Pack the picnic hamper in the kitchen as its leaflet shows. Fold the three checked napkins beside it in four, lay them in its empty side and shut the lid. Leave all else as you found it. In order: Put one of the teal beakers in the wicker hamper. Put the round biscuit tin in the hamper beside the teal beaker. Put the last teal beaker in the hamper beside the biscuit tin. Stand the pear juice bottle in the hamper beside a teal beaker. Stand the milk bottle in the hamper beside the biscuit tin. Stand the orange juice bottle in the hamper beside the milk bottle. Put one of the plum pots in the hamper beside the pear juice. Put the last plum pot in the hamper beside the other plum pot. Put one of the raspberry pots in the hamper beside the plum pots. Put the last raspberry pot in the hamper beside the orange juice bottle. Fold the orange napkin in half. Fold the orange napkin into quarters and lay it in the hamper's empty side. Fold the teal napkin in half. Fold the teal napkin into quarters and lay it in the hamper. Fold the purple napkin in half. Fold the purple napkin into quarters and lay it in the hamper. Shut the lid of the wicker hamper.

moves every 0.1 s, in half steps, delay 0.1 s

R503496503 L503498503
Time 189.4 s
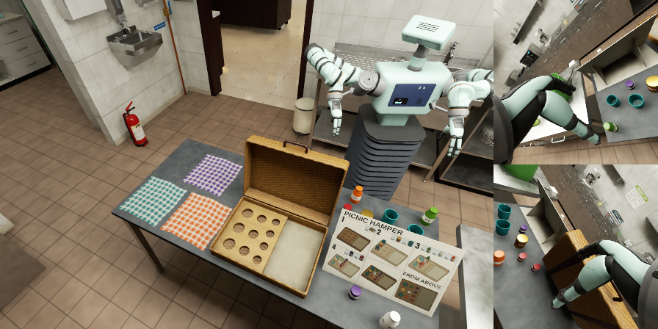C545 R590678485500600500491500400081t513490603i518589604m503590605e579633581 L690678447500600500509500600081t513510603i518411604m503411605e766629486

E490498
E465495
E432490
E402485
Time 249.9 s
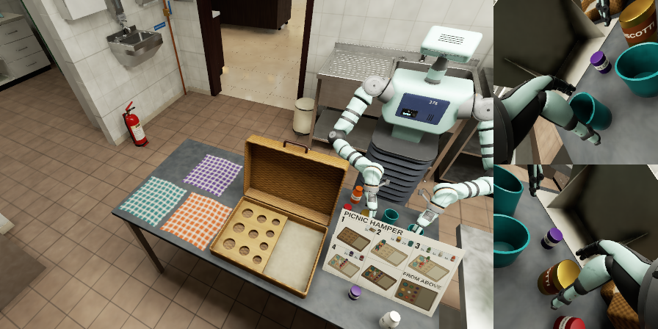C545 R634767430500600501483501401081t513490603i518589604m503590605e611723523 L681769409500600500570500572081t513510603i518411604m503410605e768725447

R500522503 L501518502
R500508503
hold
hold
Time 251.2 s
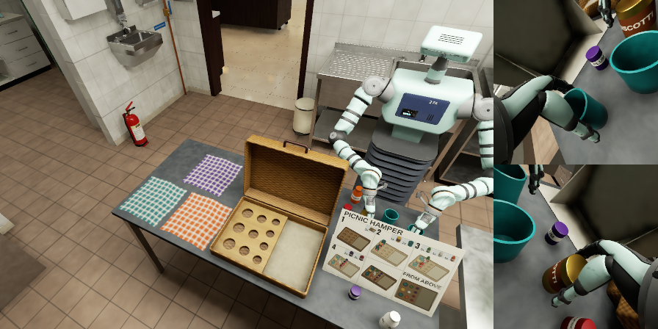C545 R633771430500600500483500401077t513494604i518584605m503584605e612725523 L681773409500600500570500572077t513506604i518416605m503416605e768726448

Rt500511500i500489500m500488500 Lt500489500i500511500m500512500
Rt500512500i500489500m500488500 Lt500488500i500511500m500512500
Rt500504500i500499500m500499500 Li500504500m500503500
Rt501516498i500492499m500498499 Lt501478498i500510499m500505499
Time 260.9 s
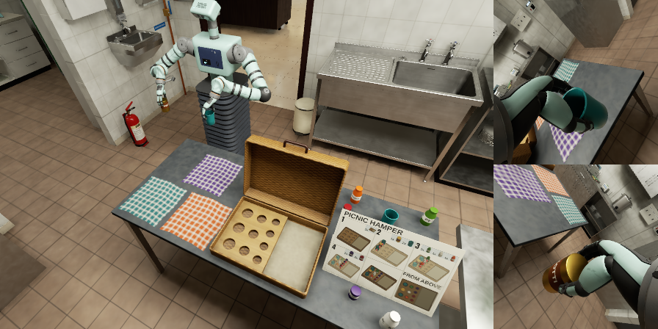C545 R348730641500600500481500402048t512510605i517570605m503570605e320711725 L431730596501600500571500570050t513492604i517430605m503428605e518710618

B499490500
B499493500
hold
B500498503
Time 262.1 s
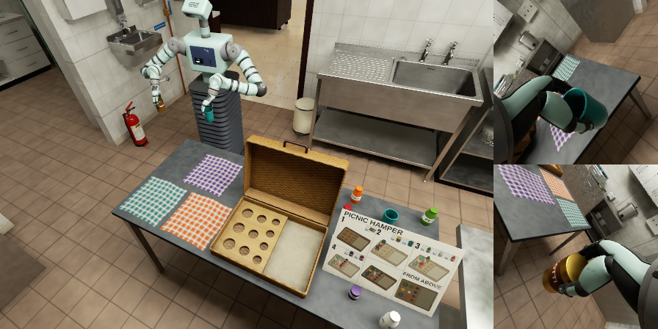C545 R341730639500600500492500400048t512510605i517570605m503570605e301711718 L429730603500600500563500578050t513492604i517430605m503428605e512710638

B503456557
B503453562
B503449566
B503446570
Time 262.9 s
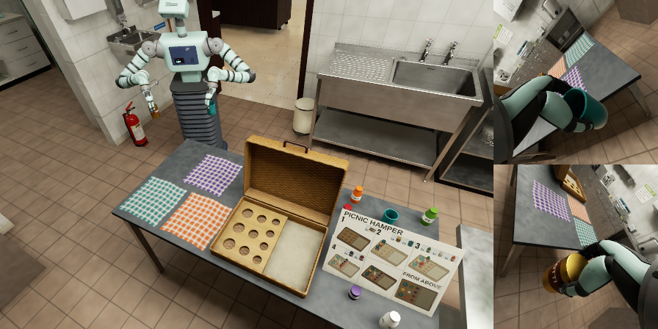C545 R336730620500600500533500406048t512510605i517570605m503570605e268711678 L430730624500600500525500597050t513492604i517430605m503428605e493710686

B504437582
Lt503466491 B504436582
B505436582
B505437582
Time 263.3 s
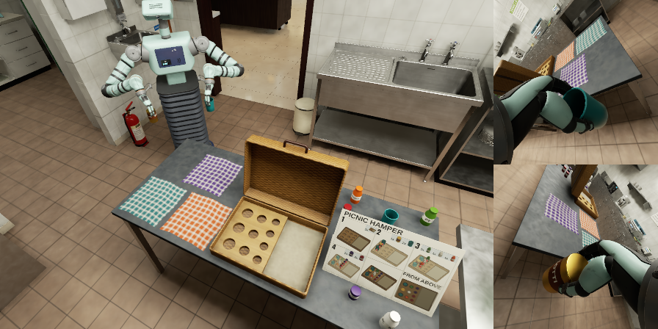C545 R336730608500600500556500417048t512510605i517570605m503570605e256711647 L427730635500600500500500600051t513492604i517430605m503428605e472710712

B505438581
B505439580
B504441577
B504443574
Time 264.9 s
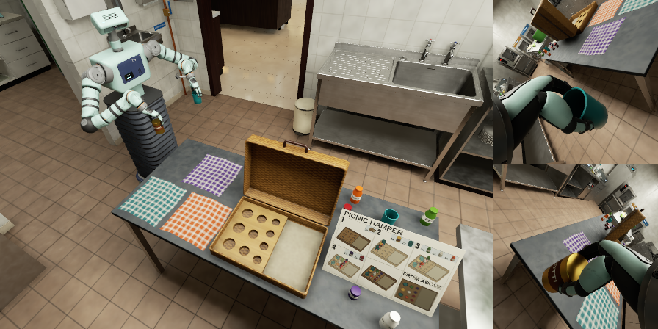C545 R354730578500600500597500477048t513510605i517571605m503570605e268711552 L402730659500600500432500574051t513492604i517430606m503428605e383710747

hold
B500496500
B500491499
B500485500
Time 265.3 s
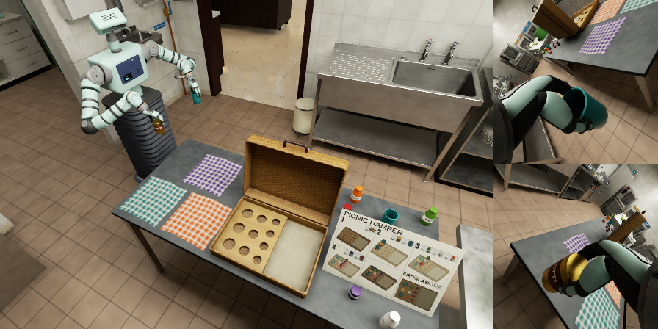C545 R355730577500600500598500479048t513510605i517571605m503570605e269711550 L401730660500600500431500572051t513492604i517430605m503428605e380710746

Rt502534490 B500478500
B500471500
B500466500
B500460501
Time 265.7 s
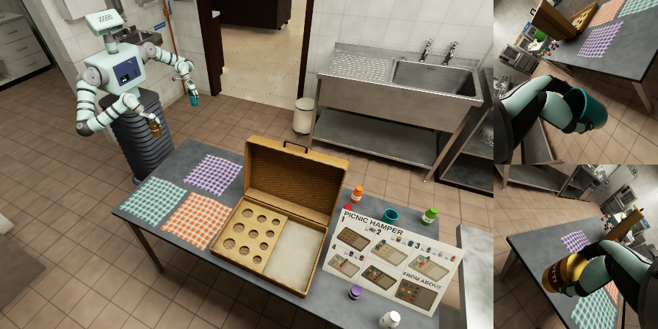C545 R350730569500600500598500479048t513510605i517570605m503570605e264711541 L396730651500600500431500572051t513492604i517430605m503428605e375710738

B500455501
B500450500
B500445500
B500441501
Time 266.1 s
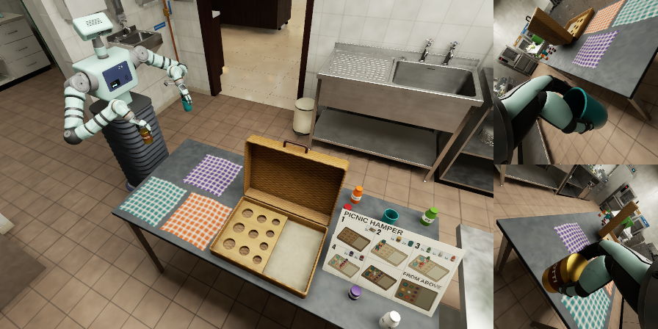C545 R341730552500600500598500479048t513510604i517570605m503570605e255711524 L387730635500600500431500572051t513492604i517430605m503428605e366710721

B500438501
B500435500
B500432500
B500431501
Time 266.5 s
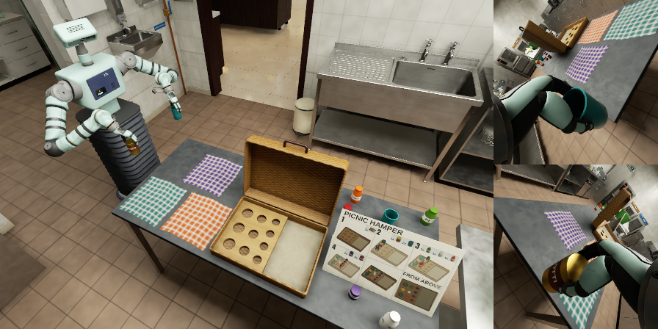C545 R327730528500600500598500479048t513510604i517570605m503570605e242711500 L373730610500600500431500572051t513492604i517430605m503428605e352710697

B500429501
B500429501
B500429501
B500430500
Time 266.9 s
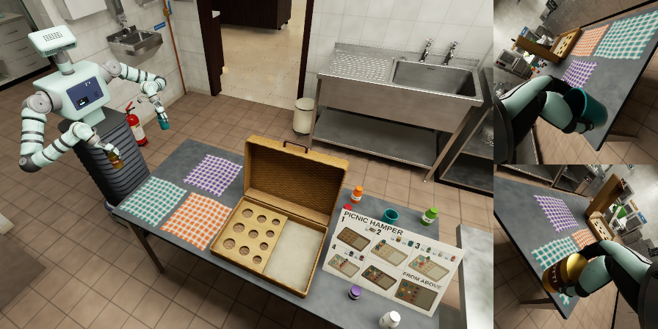C545 R312730500500600500598500480048t513510604i517570605m503570605e227711472 L358730583500600500430500572051t513492604i517430605m503428605e336710670

B500431500
B500432501
B500434501
B500438501
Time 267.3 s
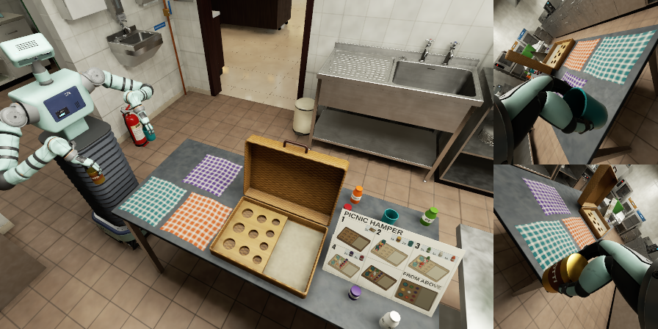C545 R299730476500600500598500480048t513510604i517570605m503570605e212711445 L345730559500600500430500572051t513492604i517430605m503428605e321710643

B500442501
B500446500
B500450500
B500455500
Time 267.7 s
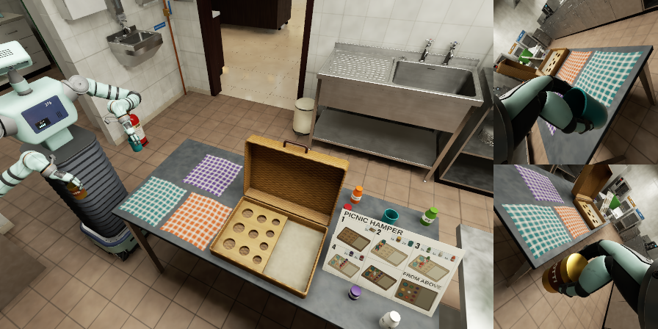C545 R284730450500600500598500480048t513510604i517570605m503570605e199711422 L330730533500600501430500572051t513492604i517430605m503428605e308710620

B500460501
B501466501
B501472500
B500478500
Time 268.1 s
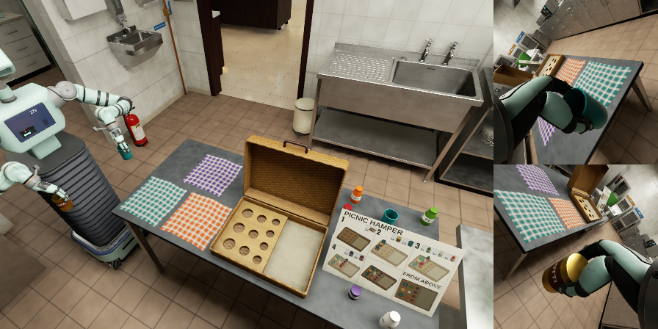C545 R276730434500600500598500480048t513510604i517570605m503570605e191711406 L321729517500600501430500571051t513492604i517430605m503428605e300710604

B500484500
B500491500
hold
hold
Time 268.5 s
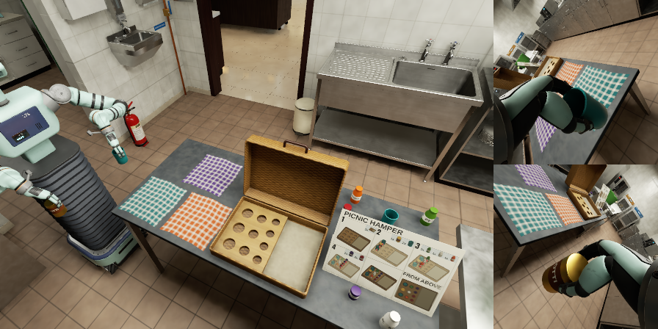C545 R272730427500600500598500480048t513510604i517570605m503570605e188711400 L318730510500600501430500571051t513492604i517430605m503428605e296710598

hold
hold
hold
hold
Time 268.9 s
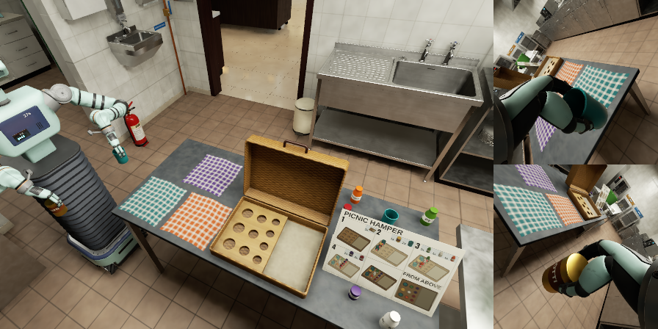C545 R273730428500600500598500480048t513510604i517570605m503570605e188711400 L318730511500600500430500571051t513492604i517430605m503428605e296710597

hold
hold
hold
hold
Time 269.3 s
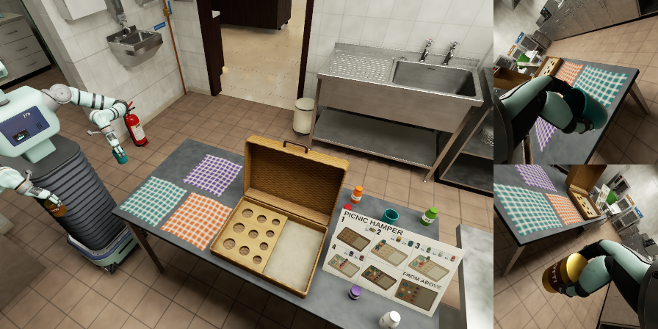C545 R272730428500600500598500480048t513510604i517570605m503570605e187711400 L318730511500600500430500571051t513492604i517430605m503428605e296710598

B500497504
B500491511
B500486517
B501481523
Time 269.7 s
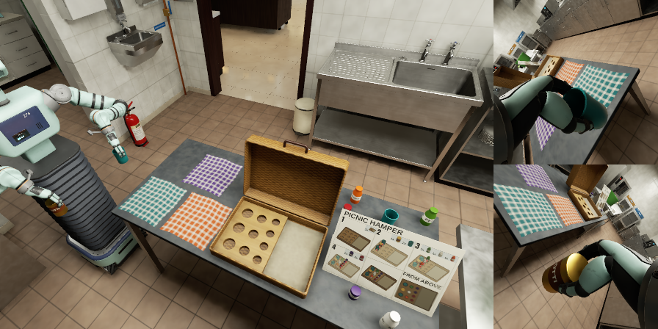C545 R274730428500600500598500482048t513510604i517570605m503570605e189711398 L318730512500600500429500570051t513492604i517430605m503428605e294710597

B501475530
B501471536
B502466542
B502462548
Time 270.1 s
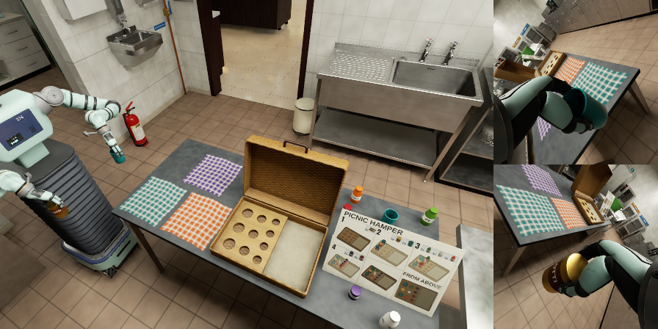C545 R277730425500600500600500491048t513510604i517570605m503570605e195711388 L313730512500600500423500564051t513492604i517430605m503428605e282710596

B502458553
B503454557
B504449562
B504446567
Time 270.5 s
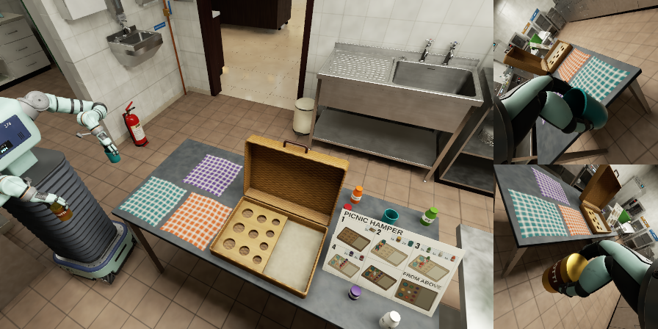C545 R284730421500600500600500507048t513510604i517570605m503570605e209711371 L306730513500600500414500550051t513492604i517430605m503428605e262710590

B504444570
B505441573
B505439576
B505437579
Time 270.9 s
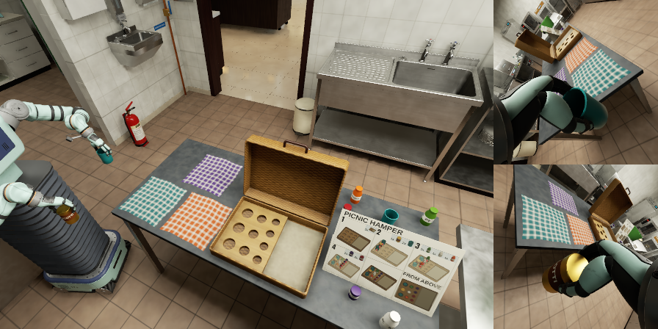C545 R294730417500600500596500528048t513510604i517570605m503570605e232711352 L295730512500600500405500531051t513492604i517430605m503428605e236710578

B506435581
B506434582
B505434582
B506434582
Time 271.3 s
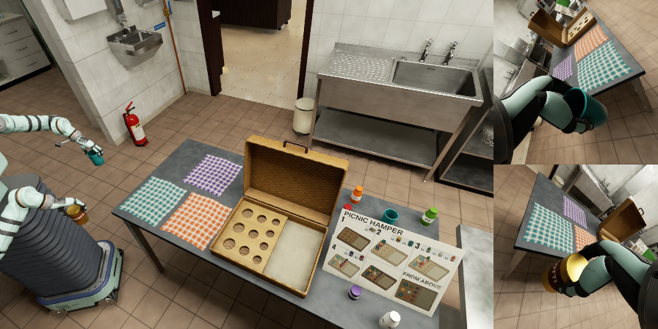C545 R306730416500600500586500551048t513510604i517570605m503570605e262711338 L284730508500600500400500506051t513492604i517430605m503428605e210710557

Rt501534490 B506434582
B506434582
B505435580
B505437578
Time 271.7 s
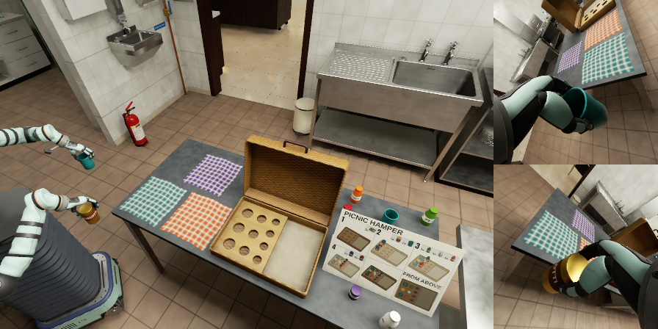C545 R319730417500600500570500571048t511510604i518570605m503570605e296711331 L274730501500600500402500481051t513492604i517430605m503428605e190710530

B505439576
B505442573
B505444570
Rt505534490 B504447566
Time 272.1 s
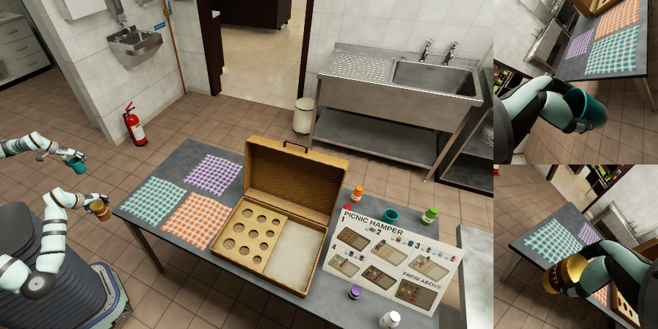C545 R329730420500600500554500584048t511510604i518570605m503570605e328711332 L268730493500600500408500461051t513492604i517430605m503428605e178710501

B503451561
B503454557
B503458552
B502462547
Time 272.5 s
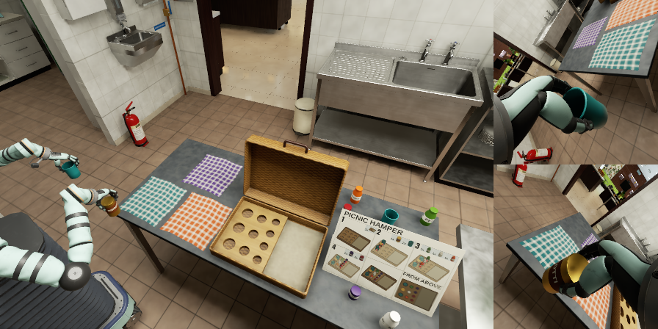C545 R338730427500600500534500594048t512510604i518570605m503570605e353711339 L263730484500600500419500441051t513492604i517430605m503428605e173710475

B502467541
B501472535
B501477529
B501482523
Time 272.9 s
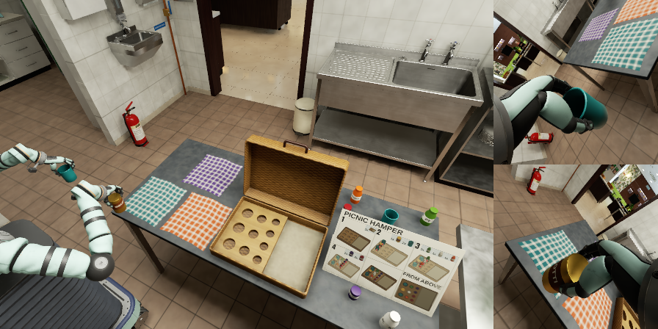C545 R343730432500600500521500598048t512510604i518570605m503570605e369711346 L261730478499600500427500431051t513492604i517430605m503428605e173710458

B500487516
B500492510
B500496504
B501496500
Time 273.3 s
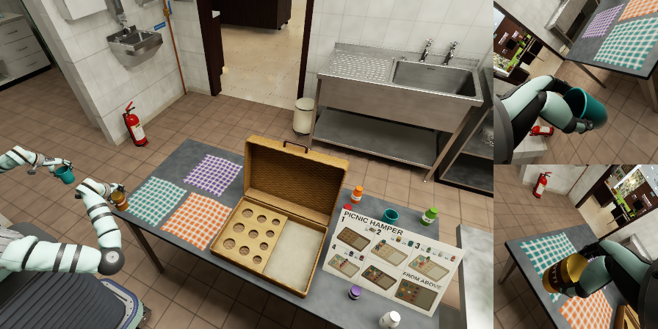C545 R345730434500600500516500599048t512510604i518570605m503570605e376711350 L260730476500600500431500427051t513492604i517430605m503428605e174710451

B502492499
B503486500
Rt505535490 B504479500
B505473500
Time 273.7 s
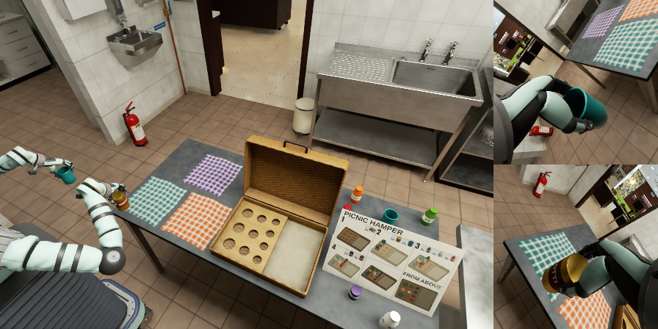C545 R347730433500600500516500599048t512510604i518570605m503570605e379711349 L262730476500600500431500427051t513492604i517430605m503428605e177710450

B506468500
B507462500
B508457501
B509453501
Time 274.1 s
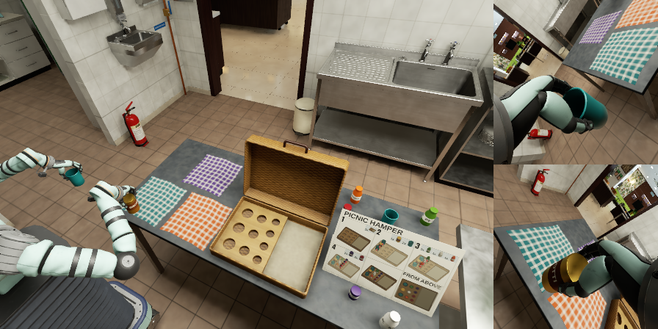C545 R362730429500600500516500599048t514510604i518570605m503570605e393711345 L277730471500600500431500427051t513492604i517430605m503428605e191710446

B510449500
B511445500
B512441501
B512438501
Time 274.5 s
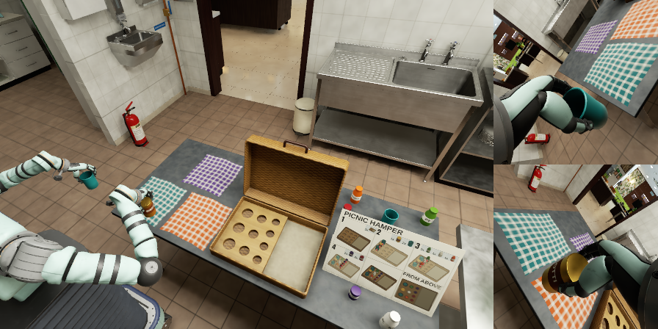C545 R383730423500600500516500599048t514510604i518570605m503570605e415711339 L298730465500600500431500427051t513492604i517430605m503428605e213710440

B512435501
B513433501
B513432501
B513430500
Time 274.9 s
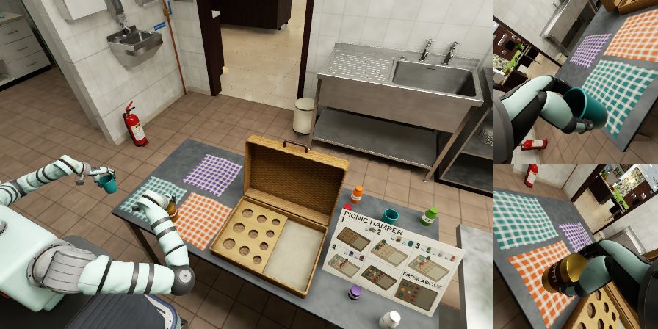C545 R412730416500600500515500599048t514510604i518570605m503570605e444711332 L327730457500600500432500427051t513492604i517430605m503428605e241710432

B513430500
Rt502535490 B514430501
B514430501
B513430501
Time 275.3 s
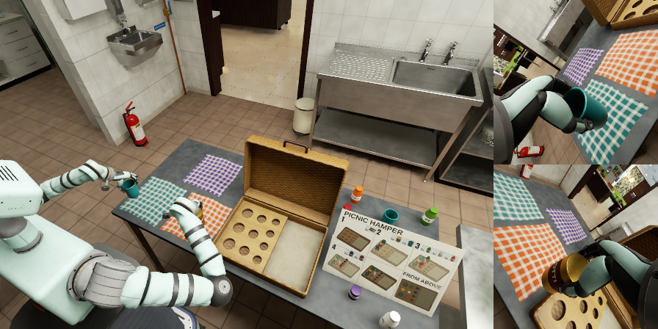C545 R442730407500600500515500599048t514510604i518570605m503570605e474711324 L357730449500600500432500427051t513492604i517430605m503428605e272710423

B513433501
B513435501
B512437500
B511440500
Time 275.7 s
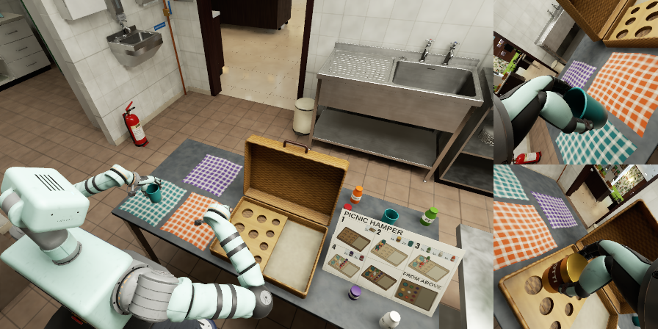C545 R469730400500600500515500599048t513510604i518570605m503570605e504711316 L384730442500600500432500427051t513492604i517430605m503428605e301710415

B511443501
B510447501
B509452500
Lm501514497 B509456500
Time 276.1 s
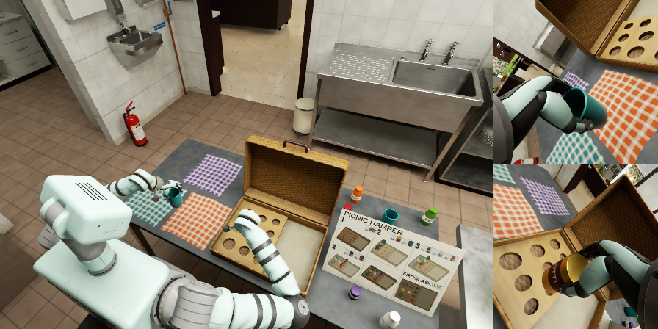C545 R495730394500600500515500599048t513510604i518570605m503570605e529711309 L409730435500600500432500427051t513492604i517430605m503428605e326710408

B508460501
B506466501
B505472500
B505477500
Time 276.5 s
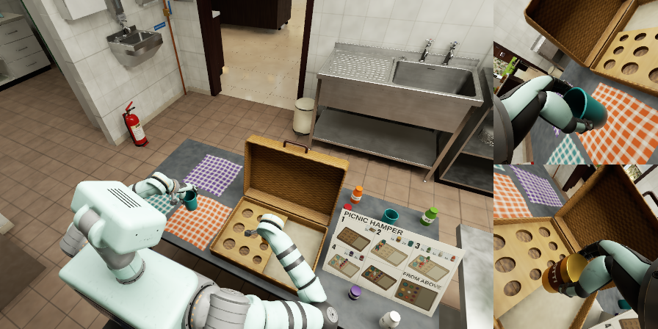C545 R515730388500600500515500599048t513510604i518570605m503570605e547711305 L430730430499600500432500426050t513492604i517430605m503428605e343710403

B504482500
B502488500
hold
hold
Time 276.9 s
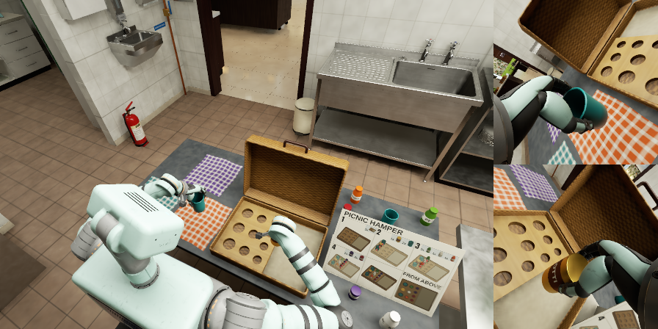C545 R523730386500600500515500599048t513510604i518570605m503570605e555711303 L438730427499600500432500426050t513492604i517430605m503428605e352710401

hold
hold
hold
hold
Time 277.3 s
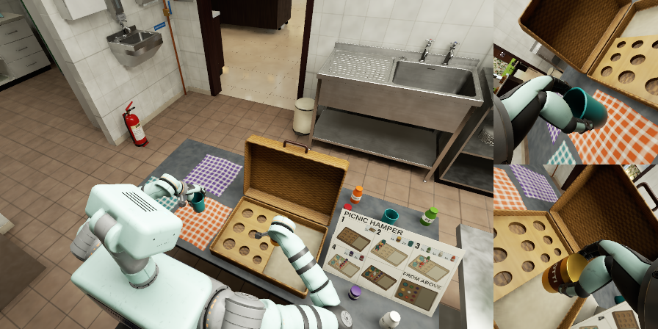C545 R522730386500600500515500599048t513510604i518570605m503570605e555711303 L437730428500600500432500426050t513492604i517430605m503428605e352710401

hold
hold
hold
L510502503
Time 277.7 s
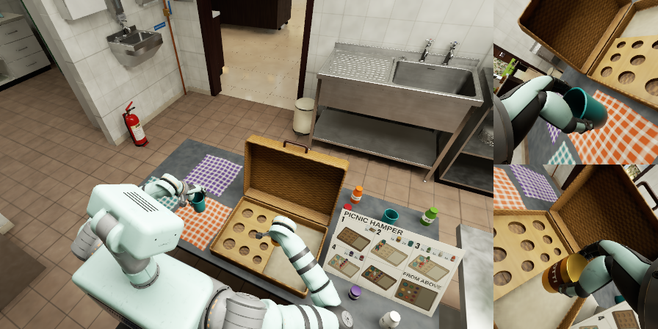C545 R523730386500600500515500599048t513510604i518570605m503570605e555711303 L438730427500600500432500426050t513492604i517430605m503428605e352710401

L526508508
L541512511
L552516516
L556518518
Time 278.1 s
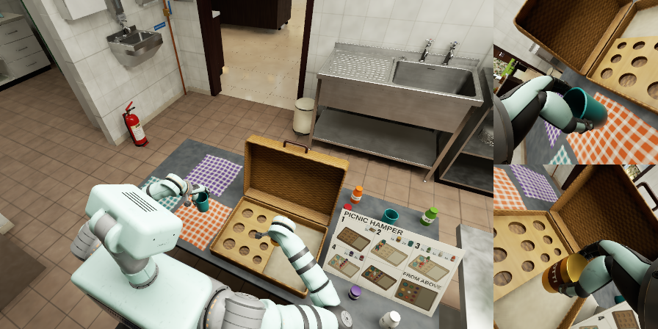C545 R522730386500600500515500599048t513510604i518570605m503570605e555711303 L443732429500600500432500426050t513492604i517430605m503428605e358712403

L555518516500502497500
L555518516
L555518516
L555518516
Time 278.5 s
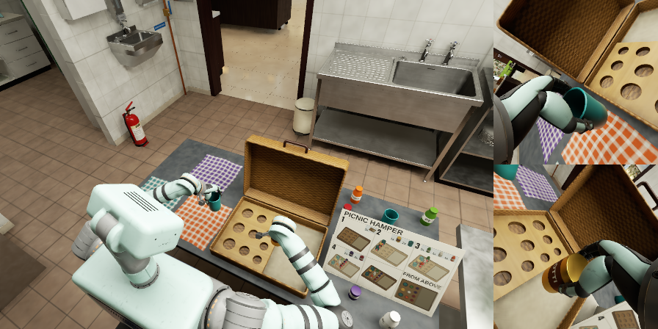C545 R523730386500600500515500599048t513510604i518570605m503570605e555711303 L456737434500600499432499427050t513492604i517430605m503428605e369715405

L555518516
L553518517
L553518517
L555518516500502497500
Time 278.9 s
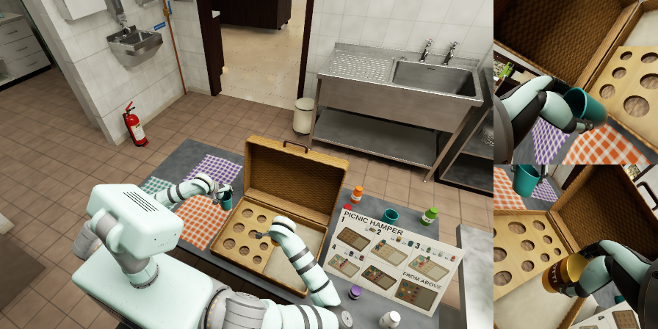C545 R523730386500600500515500599048t513510604i518570605m503570605e555711303 L468742438500600499432499427050t513492604i517430605m503428605e381716406

L556518518
L555518519
L553520517
L545524513
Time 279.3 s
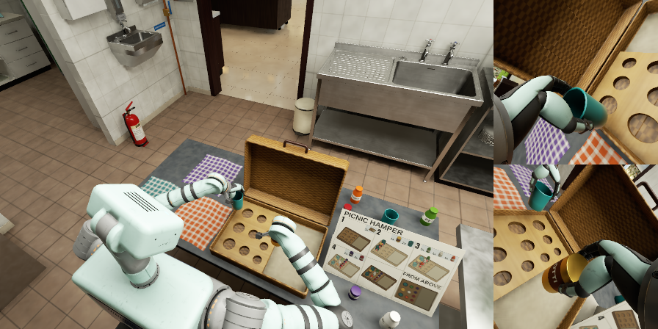C545 R523730386500600500515500599048t513510604i518570605m503570605e555711303 L481746442501600499431499428050t513492604i517430605m503428605e394715406

L536530511
L523540507
L510548503
L500546500
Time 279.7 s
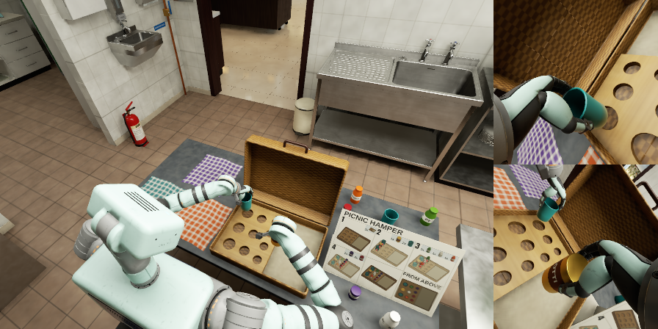C545 R523730386500600500515500599048t513510604i518570605m503570605e555711303 L490754445501600499431500428050t513492604i517430605m503428605e402714405

L497540500
L497528500
L497518500
L498508497
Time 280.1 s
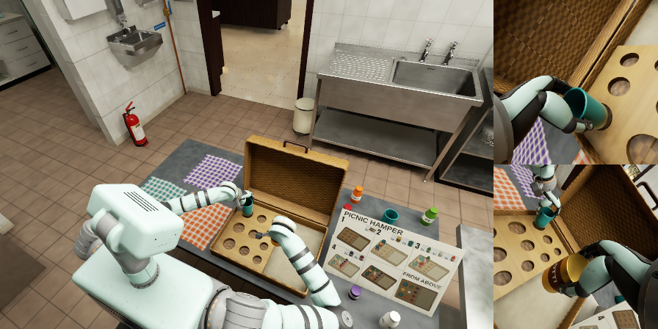C545 R523730386500600500515500599048t513510604i518570605m503570605e555711303 L490764445501600499431500428050t513492604i517430605m503428605e404717403

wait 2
L497496500
hold
L500500500
L500504500
